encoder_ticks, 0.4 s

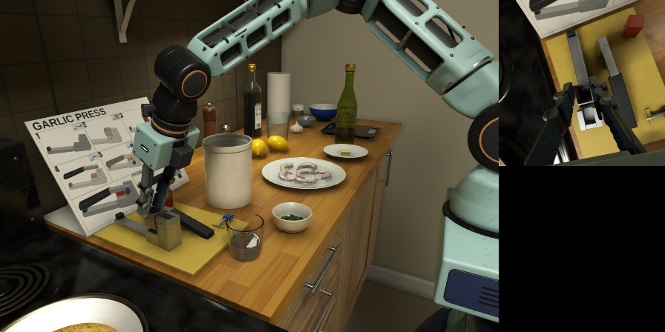R joints 15 46 59 99 -71 53 -101, 603 205 91, 41 -4 -91, -10 -99 -1, 26. Torso joints 393. Base. Camera 132 638 401, 46 -81 -36, -87 -49 -2
2223,2572,2716,3169,1235,2657,896,26,393,0,0,2048

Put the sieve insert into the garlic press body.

2221,2571,2712,3180,1229,2650,909,18,393,0,0,2048
